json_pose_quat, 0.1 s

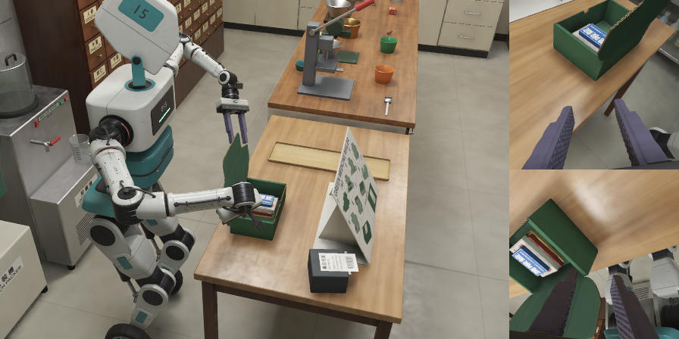R 462 -245 957, -22 55 -80, -74 -63 -23, 43. L 352 226 943, 34 -67 -66, -68 -66 32, 52. Base. Camera 776 -1470 2033, -17 80 -58, 98 22 2
{"right": {"position": [0.462, -0.245, 0.957], "rotation": [0.222, -0.875, 0.369, 0.220], "gripper": 0.043}, "left": {"position": [0.352, 0.226, 0.943], "rotation": [0.286, 0.862, -0.294, 0.297], "gripper": 0.052}, "base": [0.000, 0.000, 0.000]}

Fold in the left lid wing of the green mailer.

{"right": {"position": [0.453, -0.242, 0.960], "rotation": [0.270, -0.810, 0.446, 0.268]}, "left": {"position": [0.357, 0.205, 0.947], "rotation": [0.346, 0.785, -0.376, 0.351]}}
